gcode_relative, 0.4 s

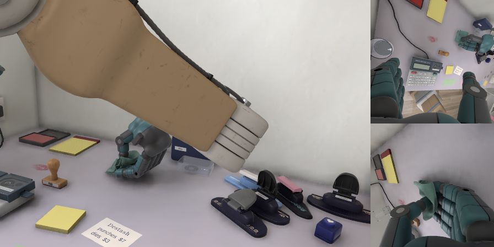R 529 -513 35, 44 36 -82, -65 -50 -57, 0, tips 0 -12 176, 43 9 182, 14 9 182, -14 9 182, -43 9 182. L 598 -119 270, -15 -40 -91, -40 -81 42, 156, tips 0 97 180, 43 -93 183, 14 -93 183, -14 -93 183, -43 -93 183. Camera -293 -282 426, 86 -43 -29, -43 -90 7

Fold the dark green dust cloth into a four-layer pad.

T1 G91 G1 X-0.5 Y-1.3 Z2.0 A-9.4 B11.2 C-0.8 S0.0
